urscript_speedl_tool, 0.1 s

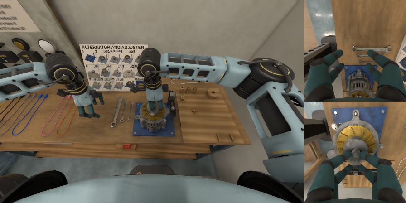R 23 409 273, 13 99 0, 2 0 100, 17, tips 19 -16 131, 19 18 131, -19 14 131, -19 -14 131. L -258 414 253, 0 100 1, 1 -1 100, 55, tips 19 35 132, 19 -36 131, -19 -35 131, -19 35 131. Base. Head 0 54. Camera 578, 0 81 58, 100 0 0

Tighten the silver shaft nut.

speedl(in_tool([0.002, -0.027, 0.001, 0.19, -0.01, 1.39]), a=5) # right
rq_move(213) # right
set_thumb([0.000, 0.000, 0.000]) # right
set_index([0.000, 0.000, 0.000]) # right
set_middle([0.000, 0.000, 0.000]) # right
set_ring([0.000, 0.000, 0.000]) # right
speedl(in_tool([0.000, 0.000, 0.000, 0.00, 0.00, 0.00]), a=5) # left
rq_move(130) # left
set_thumb([0.000, 0.000, 0.000]) # left
set_index([0.000, 0.000, 0.000]) # left
set_middle([0.000, 0.000, 0.000]) # left
set_ring([0.000, 0.000, 0.000]) # left
set_base([0.000, 0.000, 0.00])
set_head([0.00, 0.00])
